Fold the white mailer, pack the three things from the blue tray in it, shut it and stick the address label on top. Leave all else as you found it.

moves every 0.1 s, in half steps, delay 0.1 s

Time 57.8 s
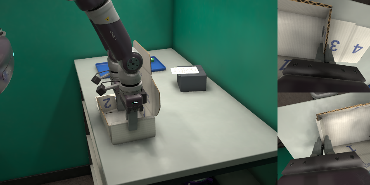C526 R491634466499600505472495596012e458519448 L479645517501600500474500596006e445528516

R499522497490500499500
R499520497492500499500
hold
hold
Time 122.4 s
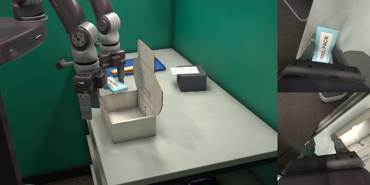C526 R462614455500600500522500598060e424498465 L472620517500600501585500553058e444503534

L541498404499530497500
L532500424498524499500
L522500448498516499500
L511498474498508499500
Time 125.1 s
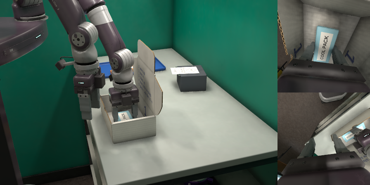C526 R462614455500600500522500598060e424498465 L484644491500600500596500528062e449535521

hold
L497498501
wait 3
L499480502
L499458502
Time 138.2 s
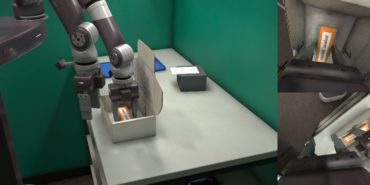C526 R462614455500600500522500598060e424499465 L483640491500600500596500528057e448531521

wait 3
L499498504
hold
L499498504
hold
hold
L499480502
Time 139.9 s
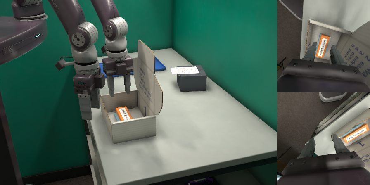C526 R462614455500600500522500598060e424499465 L479621501500600500593500536047e445507529

L456494603501476503500
L468496605501474503500
L486498609502472501500
L512500608502474501500
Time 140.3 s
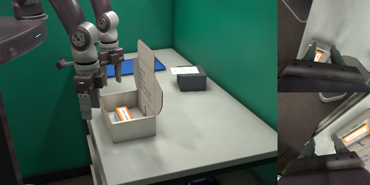C526 R462614455500600500522500598060e424499465 L471620523500600499585500552047e445499541

L532500604502474501500
L542502601502474501500
L543504603501474498500
L541504605501476496500
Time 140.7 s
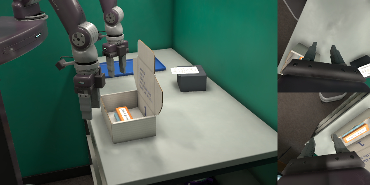C526 R462614455500600500522500598060e424499465 L476620548500600499572501569047e449499555

L535504607501476496500
L531506608501474496500
L529508609502474494500
L529508609504476495500
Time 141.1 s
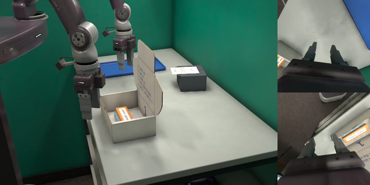C526 R462614455500600500522500598060e424499465 L483621567501600499561500580047e453501571

L527508608504476495500
L527508608504474495500
L527508608502474494500
L527508608502474494500
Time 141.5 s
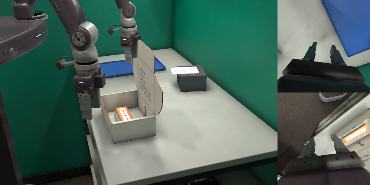C526 R462614455500600500522500598060e424499465 L490623593505600501543497590047e454505585

L529506609504476495500
L527508608504476495500
L527508608504474495500
L527508608504474495500
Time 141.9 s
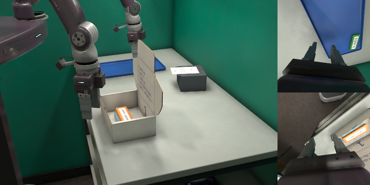C526 R462614455500600500522500598060e424499465 L496625615508600502526496596047e454512598

L527506608504476495500
L527506606504476495500
L525506601504476495500
L519506580504480495500
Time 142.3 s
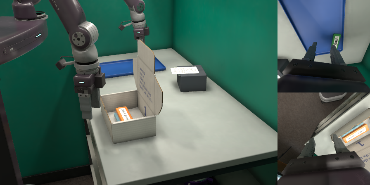C526 R462614455500600500522500598060e424499465 L502626638510599505508494599047e453522610

L513502555503486497500
L506500527
hold
hold
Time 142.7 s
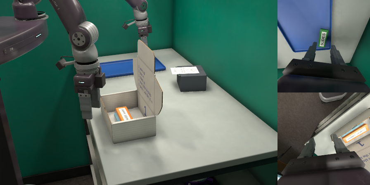C526 R462614455500600500522500598060e424499465 L506627651511599507498493600047e453530615

hold
hold
hold
hold
L497496497
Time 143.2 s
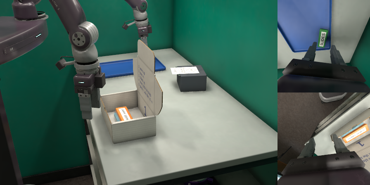C526 R462614455500600500522500598060e424499465 L506628651511599508498493600047e453530615

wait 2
L499498497
hold
L497506497
L496520494501498498500
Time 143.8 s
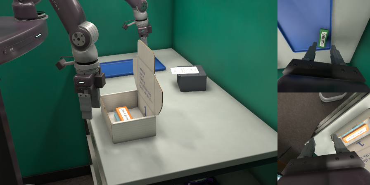C526 R462614455500600500522500598060e424499465 L506628650511599508498493600047e453530615

L498534493
L498540493
L499538496
L501534498
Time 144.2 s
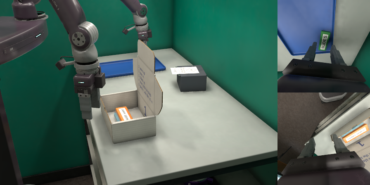C526 R462614455500600500522500598060e424499465 L506633650511599508497492600047e454535615

L500526500
L500518500
L500510500
hold
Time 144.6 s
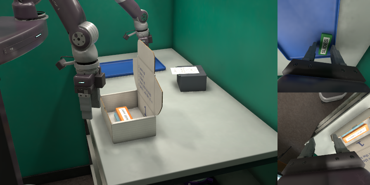C526 R462614455500600500522500598060e424499465 L506641650511599508497492600047e454542615

L497500497
L497498495
L498498493
hold
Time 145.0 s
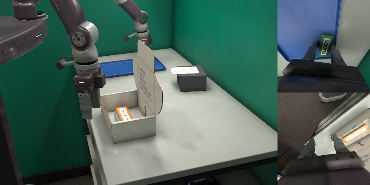C526 R462614455500600500522500598060e424499465 L506642649512599508497492600047e454543615

L497500497
L497502497
L497504497
hold
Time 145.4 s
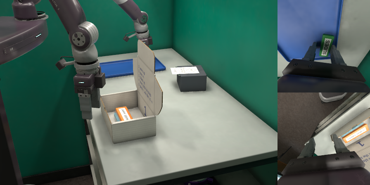C526 R462614455500600500522500598060e424499465 L506642649512599508497492600047e454543614

L498500499
L498498499500500500495
hold
L499498497500500500495
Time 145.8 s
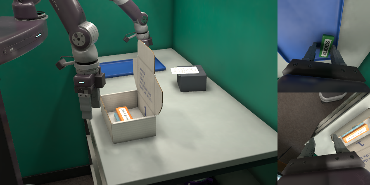C526 R462614455500600500522500598060e424499465 L506643649511599508497492600047e454543614

hold
L498496499500500500495
hold
L496496499501500498495
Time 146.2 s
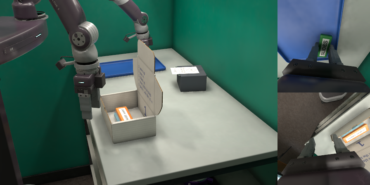C526 R462614455500600500522500598060e424499465 L507643649511599508497492600034e454544614

hold
hold
L499498497
hold
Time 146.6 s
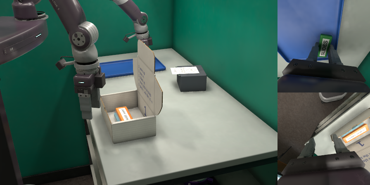C526 R462614455500600500522500598060e424499465 L506643649512599508497492600034e454543614

hold
L498484499
L496468499
L494448492499502502500
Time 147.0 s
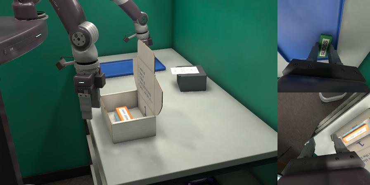C526 R462614455500600500522500598060e424499465 L506643649512599508497492600034e454542614

L493438478499504502500
L482446447497512501500
L471462416497520503500
L466474400498524506500
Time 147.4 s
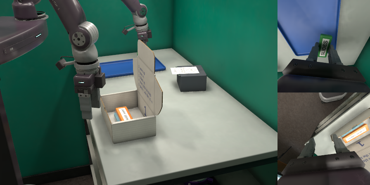C526 R462614455500600500522501598060e424499465 L505632644512599507501492600034e454529612

L466480395498524506500
L466484394498524506500
L466486395496524505500
L466486395496526505500
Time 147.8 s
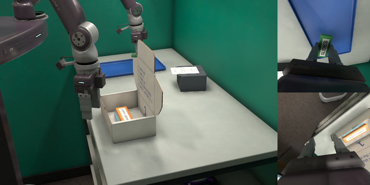C526 R462614455500600500522500598060e424499465 L499628625510599505516493598034e454516602

L466484395498526506500
L466484395498524506500
L466484395496524505500
L466486394496524505500
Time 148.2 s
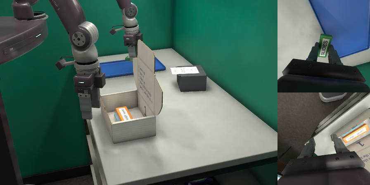C526 R462614455500600500522500598060e424499465 L491625601507600503536495593034e454508590

L468486396498524506500
L467486398498524506500
L465484397498526506500
L465486397498526506500
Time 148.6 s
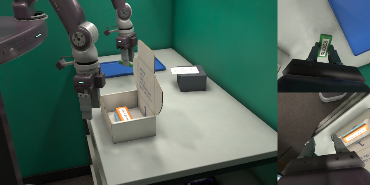C526 R462614455500600500522500598060e424499465 L484622579504600501552497586034e453502576

L466488395498524506500
L464492395499524504500
L461494398499524502500
L459494397497524501500
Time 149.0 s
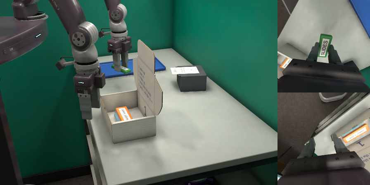C526 R462614455500600500522500598060e424499465 L477620557501600501566499575034e450499561

L461496398497526501500
L474498396496526499500
L488498392496526499500
L508498395494526498500
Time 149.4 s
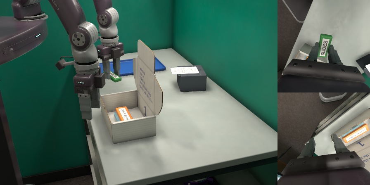C526 R462614455500600500522500598060e424499465 L470619538500600501578499563034e445498546

L525498396492526497500
L537498396491524497500
L540498400491524497500
L540498402489524496500
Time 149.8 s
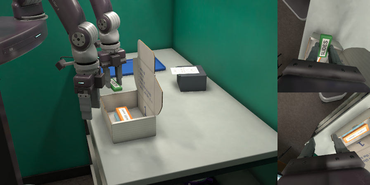C526 R462614455500600500522500598060e424499465 L474619513502600496589500546034e444502535

L538498405489524496500
L531498426493518496500
L521498450495512496500
L511498474
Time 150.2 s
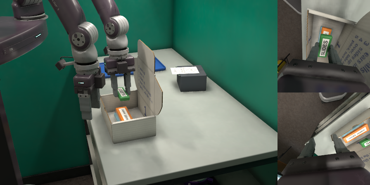C526 R462614455500600500522500598060e424499465 L482619494503600490595500531034e445509528

hold
hold
hold
hold
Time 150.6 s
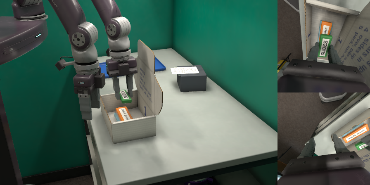C526 R462614455500600500522500598060e424499465 L484619491504599489596500529034e445511527

hold
L499500502
hold
L499498504
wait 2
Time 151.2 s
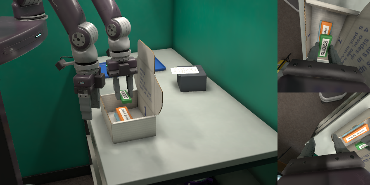C526 R462614455500600500522500598060e424499465 L484619491504599489596500529034e445511527

L497520501500502500500
L497544501
L497558501
L499556502
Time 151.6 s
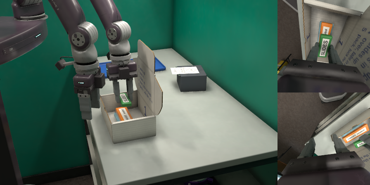C526 R462614455500600500522500598060e424499465 L484624491503599489596500528034e446515526

L497544501
L497530501
L497518503
L499508504498500499516
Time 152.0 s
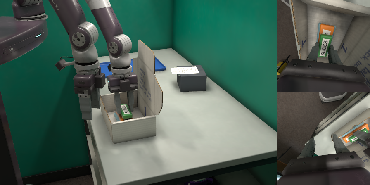C526 R462614455500600500522500598060e424499465 L484634491503599489596500528034e448523524

L499502502
L497500501500500500500
L497498501
hold
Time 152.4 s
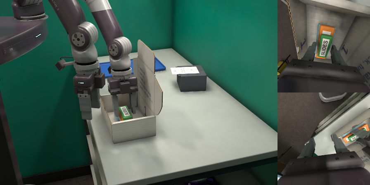C526 R462614455500600500522500598060e424499465 L484635491503599489596500528050e448524525

hold
hold
R497496501500494500480 L499488502
R497492503500486500500 L499474502
R497486503501478498500 L499458502
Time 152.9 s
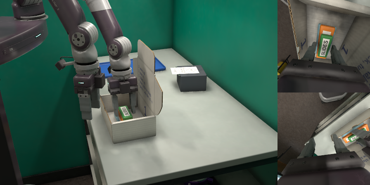C526 R462614455500600500520500598056e424499465 L484634491503599489596500528050e448523525

R497484503501470498500 L497446503500500500490
R495482503500466500500 L497440508
R495482503500464500500 L499442516502504501500
R497482503500464500500 L497452533502510501500
